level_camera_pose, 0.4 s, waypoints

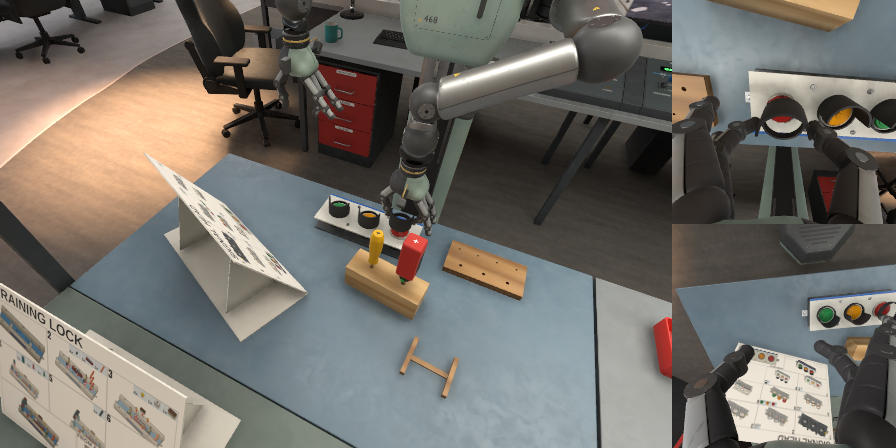R -81 441 823, 1 100 -1, 89 -1 -46, 70, tips 0 -45 145, 23 100 131, 0 43 147, -23 101 131. L 185 642 634, -1 100 0, -90 -1 44, 52, tips 0 36 144, 23 -78 145, 0 -34 146, -23 -78 145. Base. Camera 759, 2 73 68, 100 -2 0
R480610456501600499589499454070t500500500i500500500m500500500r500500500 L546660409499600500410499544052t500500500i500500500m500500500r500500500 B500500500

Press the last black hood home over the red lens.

Ri500504496r500502498 L547663408501600501412501547037t500460484m500556469
